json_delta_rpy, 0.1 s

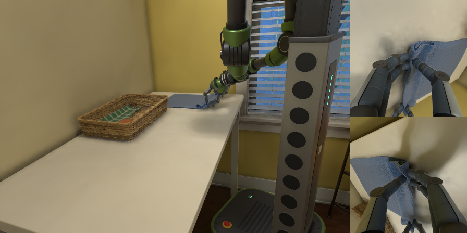R 450 -282 809, 44 13 -89, -85 -24 -46, 2, tips 0 -12 147, 12 6 148, -12 8 147. L 394 -93 808, 44 12 -89, 85 25 45, 4, tips 0 16 146, 12 -8 147, -12 -3 148. Base. Camera -321 984 1220, 63 -69 -35, -75 -65 -7

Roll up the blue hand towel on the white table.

{"right": {"grip": 0.00, "index": {"index_x": 0.0, "index_y": 1.5, "index_z": -0.2}, "middle": {"middle_x": 0.0, "middle_y": -1.5, "middle_z": -0.3}}, "left": {"grip": 0.00, "index": {"index_x": 0.0, "index_y": 1.8, "index_z": 0.0}}}
